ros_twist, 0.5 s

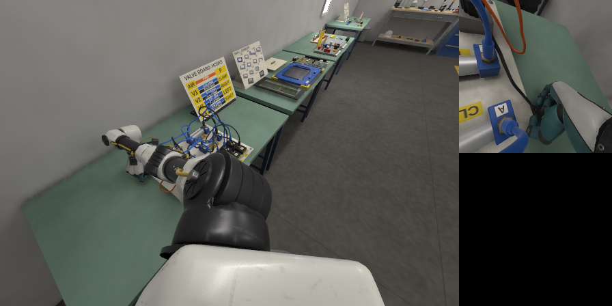R 455 -485 8, 5 -20 -98, -10 97 -20, 12, tips 17 27 106, 18 66 108, 6 43 74, -10 41 66, -22 39 59. Base. Head -85 49. Camera 0 -83 680, 6 -65 -76, -100 -9 0

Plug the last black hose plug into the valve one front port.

twist: {linear: {x: 0.000, y: 0.000, z: -0.006}, angular: {x: 0.00, y: 0.00, z: 0.00}}
gripper: {position: 0.002}
thumb: {thumb_x: 0.000, thumb_y: 0.008, thumb_z: 0.000}
index: {index_x: 0.003, index_y: -0.015, index_z: 0.001}
middle: {middle_x: 0.000, middle_y: 0.000, middle_z: 0.000}
ring: {ring_x: 0.000, ring_y: 0.000, ring_z: 0.000}
little: {little_x: 0.000, little_y: 0.000, little_z: 0.000}
cmd_vel: {linear: {x: 0.000, y: 0.000}, angular: {z: 0.000}}
head: {pan: 0.00, tilt: 0.00}
